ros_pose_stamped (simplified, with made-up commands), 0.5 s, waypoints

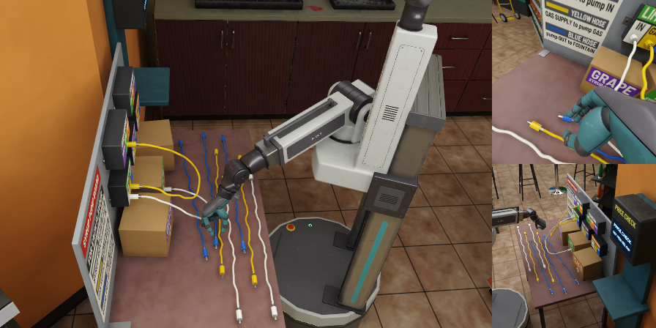R 397 474 877, -33 23 -92, 91 35 -24, 23, tips 15 29 122, 24 67 123, 6 67 123, -8 32 78, -18 32 70. Base. Camera 83 1433 2095, 17 -73 -66, -96 -29 6
pose: {position: {x: 0.3973, y: 0.4744, z: 0.8772}, orientation: {x: -0.572, y: -0.795, z: 0.003, w: 0.205}}
gripper: {position: 0.0232}
thumb: {thumb_x: 0.0145, thumb_y: 0.0286, thumb_z: 0.1217}
index: {index_x: 0.0242, index_y: 0.0668, index_z: 0.1232}
middle: {middle_x: 0.0064, middle_y: 0.0668, middle_z: 0.1229}
ring: {ring_x: -0.0083, ring_y: 0.0316, ring_z: 0.0778}
little: {little_x: -0.0183, little_y: 0.0323, little_z: 0.0704}
base: {forward: 0.0000, left: 0.0000, turn_left: 0.000}

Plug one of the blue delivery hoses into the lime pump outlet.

pose: {position: {x: 0.4015, y: 0.4713, z: 0.8579}, orientation: {x: -0.533, y: -0.827, z: -0.039, w: 0.174}}
gripper: {position: 0.0229}
thumb: {thumb_x: 0.0146, thumb_y: 0.0287, thumb_z: 0.1217}
index: {index_x: 0.0242, index_y: 0.0669, index_z: 0.1232}
middle: {middle_x: 0.0063, middle_y: 0.0661, middle_z: 0.1228}
ring: {ring_x: -0.0082, ring_y: 0.0308, ring_z: 0.0773}
little: {little_x: -0.0179, little_y: 0.0322, little_z: 0.0706}
base: {forward: 0.0001, left: -0.0002, turn_left: 0.000}
